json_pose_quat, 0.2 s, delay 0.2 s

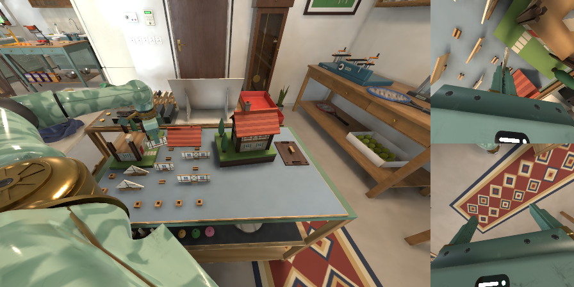R 230 -489 244, 1 -1 -100, 95 33 0, 110. L 346 552 130, 1 0 -100, 40 91 1, 3. Base. Head 39 42. Camera 140 53 537, 58 47 -67, 63 -77 0
{"right": {"position": [0.230, -0.489, 0.244], "rotation": [0.005, 0.581, 0.814, -0.001], "gripper": 0.110}, "left": {"position": [0.346, 0.552, 0.130], "rotation": [0.004, 0.206, 0.978, 0.003], "gripper": 0.003}, "base": [0.000, 0.000, 0.000], "head": [0.686, 0.732]}

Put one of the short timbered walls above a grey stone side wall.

{"left": {"position": [0.331, 0.587, 0.145], "rotation": [0.004, -0.063, 0.998, 0.003], "gripper": 0.000}}
